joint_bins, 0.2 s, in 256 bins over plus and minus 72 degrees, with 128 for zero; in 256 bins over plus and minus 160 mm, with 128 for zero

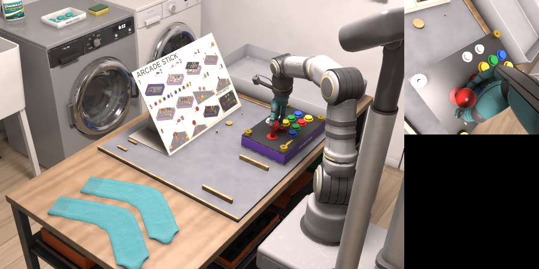R joints 59 9 25 104 -13 62 54, 376 -222 115, -6 45 -89, 12 -88 -45, 39, tips 12 14 104, 18 65 105, 4 66 106. Torso joints 500. Base. Camera -305 1063 1023, 50 -66 -55, -79 -61 1

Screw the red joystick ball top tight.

131 130 131 126 134 125 83 122 128 128 128 128 128 128 128 128 128 128 128 128 128
